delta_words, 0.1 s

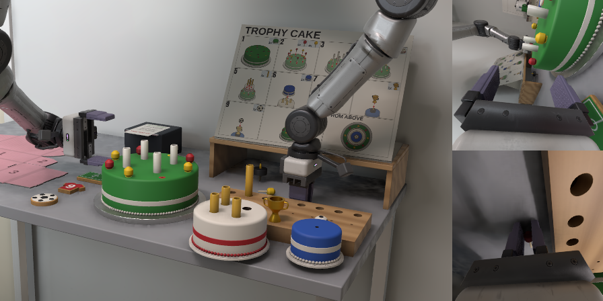R 179 449 1248, 0 100 1, -48 1 -88, 17. L -261 355 1350, 92 0 -39, 0 100 0, 94. Base. Camera 465, 1 26 96, 100 -4 0

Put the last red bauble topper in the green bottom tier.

R left 5 up 26 away 2 ccw 2 close 1 L right 0 B500500500
